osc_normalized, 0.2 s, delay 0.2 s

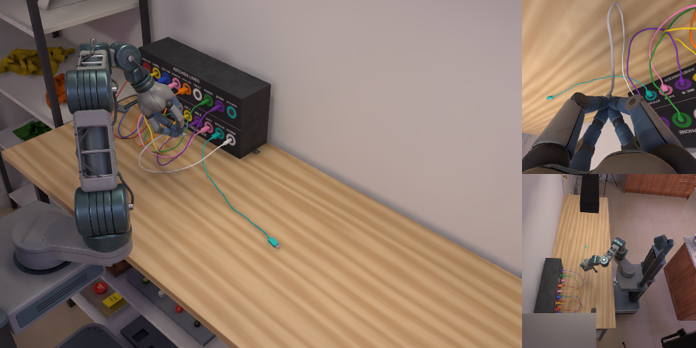R 522 19 192, 36 -32 -88, 93 13 34, 2, tips 0 -14 158, 12 0 160, 0 8 158, -11 0 158. Base. Camera -324 -940 1026, 63 48 -62, 64 -77 5

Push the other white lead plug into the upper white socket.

[0.114, 0.192, 0.015, 0.000, -0.012, 0.231, 1.00, 0.000, 0.012, -0.009, -0.015, 0.000, -0.012, 0.000, -0.019, -0.012, 0.015, 0.000, -0.006, 0.000, 0.000, 0.000]
